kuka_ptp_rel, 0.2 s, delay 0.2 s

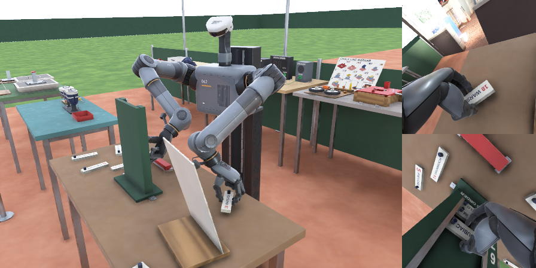R joints 106 30 -114 107 47 -76 -50, 627 -7 142, 96 -26 0, 0 -1 -100, 35, tips 16 20 124, 26 72 124, 6 71 124, -13 42 57. L joints 96 60 -121 71 -83 85 -38, 567 366 35, 4 -4 -100, 47 -88 5, 27, tips 17 -25 123, 26 -69 125, 6 -69 124, -13 -42 57. Torso joints 585. Base. Camera 1345 896 612, -73 -60 -34, -63 78 -3

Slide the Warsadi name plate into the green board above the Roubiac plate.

R: PTP_REL {A1 -0.02, A2 -0.35, A3 0.20, A4 1.21, A5 -0.03, A6 -1.17, A7 1.01}
R: GRIP(39.7)
R: SET_thumb({thumb_x -0.1, thumb_y -2.7, thumb_z 0.0})
R: SET_index({index_x 0.3, index_y 3.2, index_z 0.1})
R: SET_middle({middle_x 0.0, middle_y 4.6, middle_z -0.1})
R: SET_ring({ring_x 0.0, ring_y 0.5, ring_z 2.0})
L: PTP_REL {A1 3.48, A2 5.20, A3 2.22, A4 5.79, A5 1.29, A6 -1.43, A7 5.52}
L: GRIP(12.7)
